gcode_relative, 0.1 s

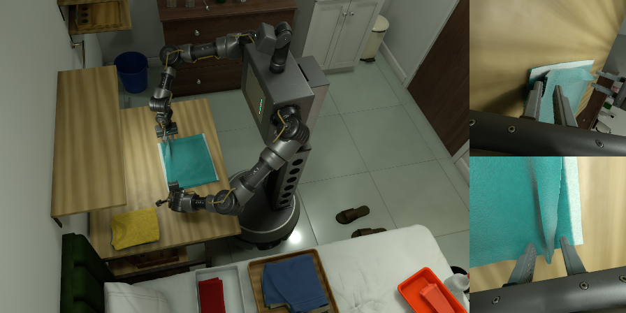R 510 -211 794, 0 0 -100, 100 0 0, 37. L 545 71 786, 1 -77 -64, -4 -64 76, 17. Base. Camera 599 1028 2429, -20 -53 -82, -95 29 5

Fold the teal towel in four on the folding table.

T1 G91 G1 X2.8 Y-0.2 Z0.2 A0.0 B0.0 C0.0 S46.0
T2 G91 G1 X-0.4 Y0.6 Z0.6 A0.0 B0.0 C0.0 S23.5
